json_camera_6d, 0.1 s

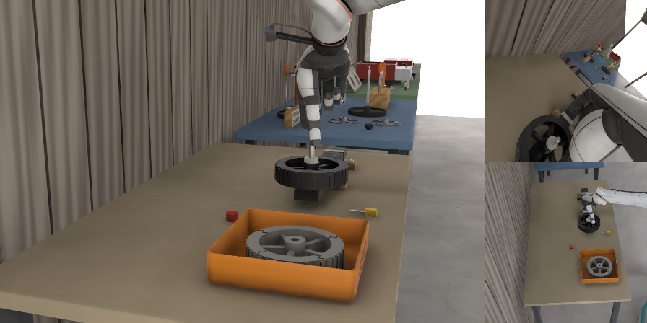R 141 -69 1201, 1 96 26, -1 -26 96, 98, tips 22 -16 175, 21 146 177, 8 61 108, -14 55 99, -29 55 88. Camera 382, 0 -97 -24
{"arm": {"position": [0.141, -0.069, 1.201], "rotation": [-1.000, 0.015, -0.011, -0.015, -0.263, 0.965], "gripper": 0.098, "thumb": [0.022, -0.016, 0.175], "index": [0.021, 0.146, 0.177], "middle": [0.008, 0.061, 0.108], "ring": [-0.014, 0.055, 0.099], "little": [-0.029, 0.055, 0.088]}}

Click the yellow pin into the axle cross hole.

{"arm": {"position": [0.148, -0.066, 1.198], "rotation": [-1.000, 0.011, 0.006, 0.003, -0.262, 0.965], "gripper": 0.089, "thumb": [0.022, -0.007, 0.176], "index": [0.021, 0.139, 0.178], "middle": [0.009, 0.062, 0.106], "ring": [-0.014, 0.057, 0.094], "little": [-0.029, 0.055, 0.086]}}
